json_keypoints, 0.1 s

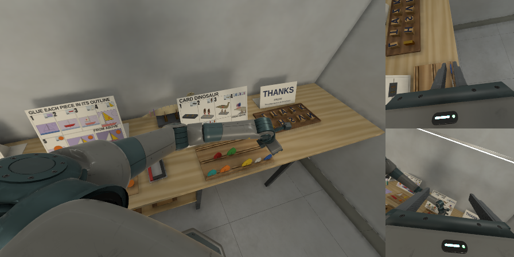R 396 -362 646, 50 86 -7, 85 -48 21, 128. L 683 -136 119, 39 -41 -83, -72 -69 0, 22. Base. Head 27 49. Camera 124 33 776, 58 30 -76, 46 -89 0
{"right": {"points": [336.1, -465.0, 654.3, 333.2, -326.1, 630.5, 459.4, -397.0, 661.3]}, "left": {"points": [636.6, -87.3, 218.8, 668.0, -150.3, 119.4, 698.1, -121.5, 119.4]}, "base": [0.0, 0.0, 0.000], "head": [0.478, 0.862]}

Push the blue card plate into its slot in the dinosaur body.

{"right": {"points": [336.0, -464.7, 654.5, 333.1, -325.8, 630.5, 459.3, -396.7, 661.6]}, "left": {"points": [635.9, -86.9, 207.6, 667.3, -149.9, 108.2, 697.3, -121.2, 108.1]}, "base": [0.1, 0.1, 0.000]}
